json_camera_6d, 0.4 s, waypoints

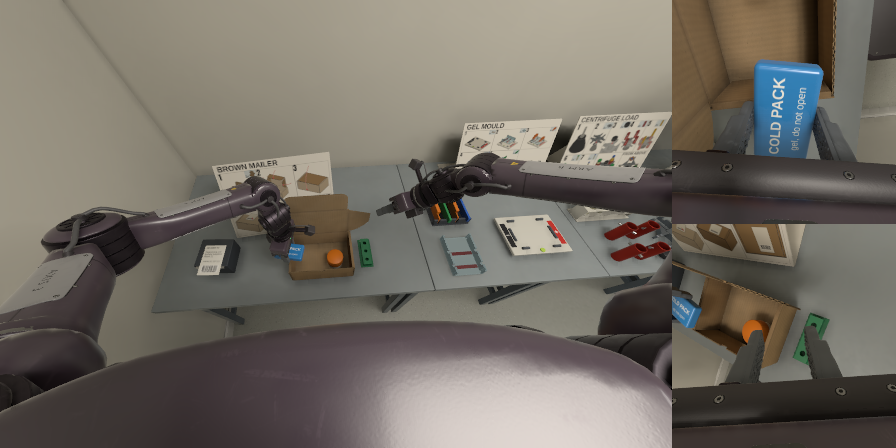R 155 -42 700, -53 23 82, 79 -21 57, 39. L -160 91 757, 0 53 85, -12 84 -52, 54. Base. Camera 829, 0 -53 -85
{"right": {"position": [0.155, -0.042, 0.700], "rotation": [-0.306, -0.949, 0.075, 0.791, -0.210, 0.574], "gripper": 0.039}, "left": {"position": [-0.160, 0.091, 0.757], "rotation": [0.992, 0.107, -0.062, -0.124, 0.843, -0.524], "gripper": 0.054}, "base": [0.000, 0.000, 0.000]}

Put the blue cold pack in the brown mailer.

{"right": {"position": [0.145, -0.048, 0.737], "rotation": [-0.679, -0.634, -0.371, 0.303, -0.702, 0.645], "gripper": 0.032}, "left": {"position": [-0.094, 0.089, 0.770], "rotation": [0.998, -0.052, 0.030, 0.060, 0.848, -0.526], "gripper": 0.050}, "base": [0.001, 0.000, 0.000]}
